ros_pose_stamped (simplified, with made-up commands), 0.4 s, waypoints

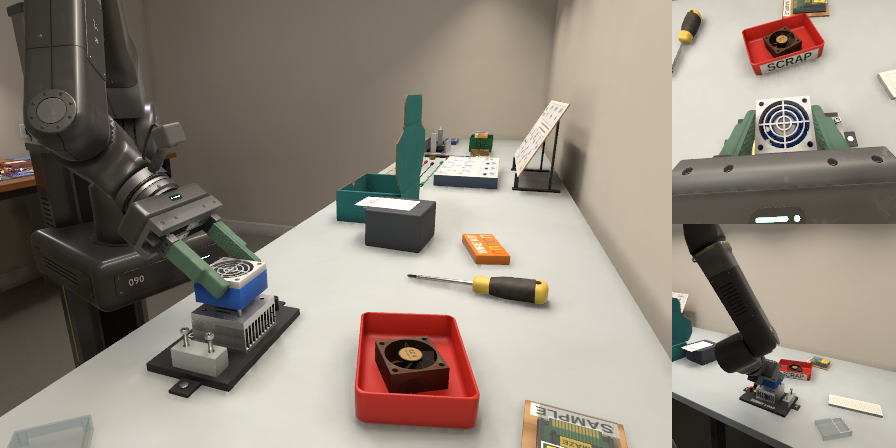R 467 -94 891, 75 26 -61, 32 -95 -1, 59. Camera 853 -383 1089, -60 75 -29, 78 62 -1
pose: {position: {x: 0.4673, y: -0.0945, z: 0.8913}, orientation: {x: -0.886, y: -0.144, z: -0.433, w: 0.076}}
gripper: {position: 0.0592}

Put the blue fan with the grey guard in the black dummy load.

pose: {position: {x: 0.4670, y: -0.0943, z: 0.8783}, orientation: {x: -0.886, y: -0.144, z: -0.433, w: 0.077}}
gripper: {position: 0.0496}
